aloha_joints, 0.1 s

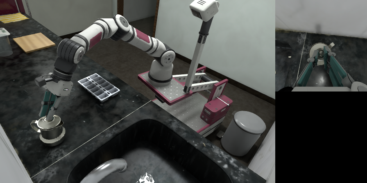R joints 10 54 62 56 -60 62 -154, 1095 197 135, 52 12 -85, 26 -97 2, 15. Torso joints 236. Camera 1136 762 659, -48 -61 -63, -82 57 7
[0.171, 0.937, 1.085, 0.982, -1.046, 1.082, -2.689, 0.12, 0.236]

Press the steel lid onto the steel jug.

[0.172, 0.959, 1.082, 0.991, -1.039, 1.077, -2.692, 0.00, 0.235]
